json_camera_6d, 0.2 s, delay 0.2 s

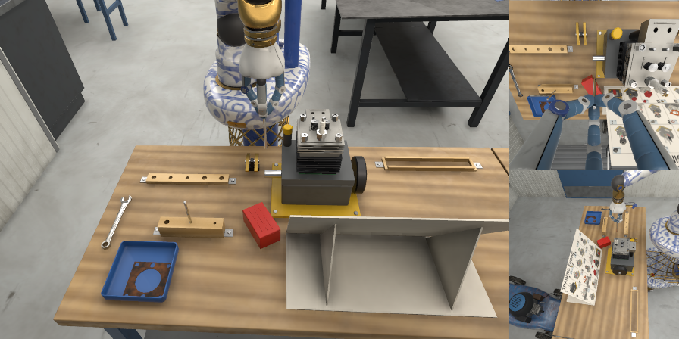R 19 -128 719, 5 72 70, 83 35 -43, 0, tips 0 -7 146, 6 4 146, -8 5 146. Base. Camera 1450, -4 -71 -70
{"arm": {"position": [0.019, -0.128, 0.719], "rotation": [0.550, -0.601, 0.580, 0.834, 0.352, -0.425], "gripper": 0.000, "thumb": [0.000, -0.007, 0.146], "index": [0.006, 0.004, 0.146], "middle": [-0.008, 0.005, 0.146]}, "base": [0.000, 0.000, 0.000]}

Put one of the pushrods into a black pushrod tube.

{"arm": {"position": [0.092, -0.203, 0.727], "rotation": [0.549, -0.608, 0.573, 0.834, 0.354, -0.423], "gripper": 0.000, "thumb": [0.000, 0.005, 0.140], "index": [-0.009, -0.004, 0.135], "middle": [0.008, -0.004, 0.136]}, "base": [0.000, 0.000, 0.000]}
